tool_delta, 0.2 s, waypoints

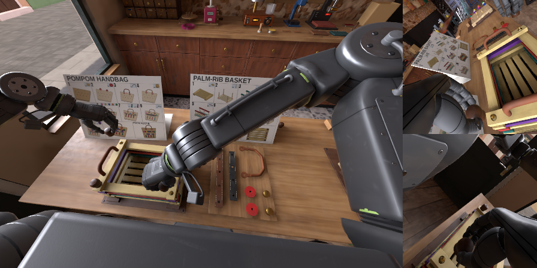R -103 373 105, 0 100 0, -100 0 -7, 21, tips 13 22 105, 19 55 106, 3 55 105, -11 48 103, -23 49 92. L -330 372 293, 0 100 0, -96 0 -27, 21, tips 13 -22 104, 17 -56 105, 4 -56 105, -11 -50 102, -24 -51 92. Base. Camera 572, 0 80 60, 100 0 0

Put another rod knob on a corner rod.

R500492517500500500485t502514497i498490497m500498499l500500500 L502491516500500501485t501489497i500507498m500504499 B500500500
